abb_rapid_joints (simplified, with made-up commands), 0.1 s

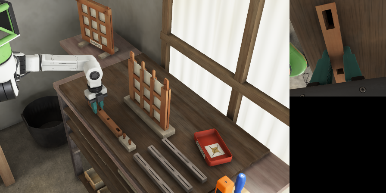R joints -52 67 103 88 -67 -77 73, 788 10 884, 0 0 -100, 91 -41 0, 24. Torso joints 547. Base. Camera -140 -813 1980, 66 39 -64, 51 -86 0
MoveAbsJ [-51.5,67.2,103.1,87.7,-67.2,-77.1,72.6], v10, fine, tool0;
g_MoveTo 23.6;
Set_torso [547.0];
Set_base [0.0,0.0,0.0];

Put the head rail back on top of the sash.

MoveAbsJ [-51.7,67.9,102.5,88.7,-67.7,-77.9,72.2], v40, fine, tool0;
g_MoveTo 0.0;
Set_base [-0.1,0.1,0.0];
